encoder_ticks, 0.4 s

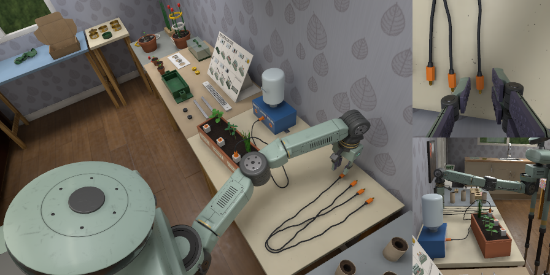R joints -30 100 87 43 85 99 155, 903 96 83, -1 0 -100, -20 98 0, 28. Torso joints 591. Base. Camera 320 -331 1001, 14 69 -71, 90 -39 -20
1710,3181,3042,2532,3016,3179,3811,28,591,0,0,2048

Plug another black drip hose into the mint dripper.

1708,3169,3047,2537,3023,3158,3815,28,591,0,0,2048
